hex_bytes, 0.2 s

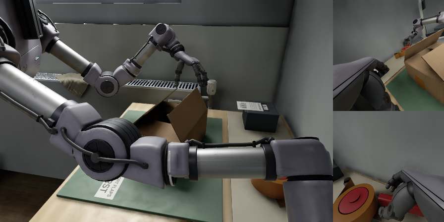R 307 394 373, -2 74 67, 100 -1 4, 48, tips 15 15 124, 23 78 125, 5 79 125, -14 79 122, -35 79 109. L 90 303 876, 3 94 -33, -82 21 54, 96, tips 15 12 123, 26 -105 124, 5 -106 125, -16 -106 122, -39 -101 104. Base. Camera 1182, 0 44 90, 100 0 0

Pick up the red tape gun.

79180D85C8038178237E7800800800800800800800800800800800800800800800800800800800800800000800800800800800800800800800800800800800800800800800800
